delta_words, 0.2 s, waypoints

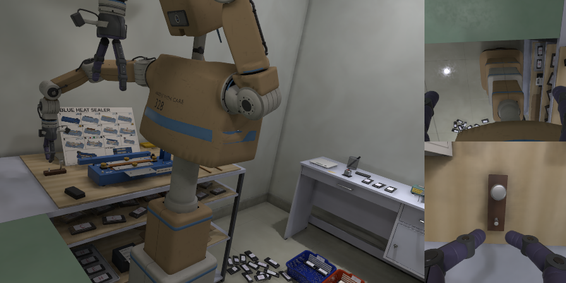R -660 513 1251, 0 100 0, 69 0 -72, 22, tips 0 -19 146, 0 19 146. L -243 76 728, 0 100 0, -69 0 72, 126, tips 0 75 146, 0 -74 147. Base. Camera 600, 4 25 97, 99 -15 0

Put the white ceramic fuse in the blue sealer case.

R right 2 down 31 near 2 tipaway 0 close 2t500501501i500498500 L right 0 tipaway 0 B500500500
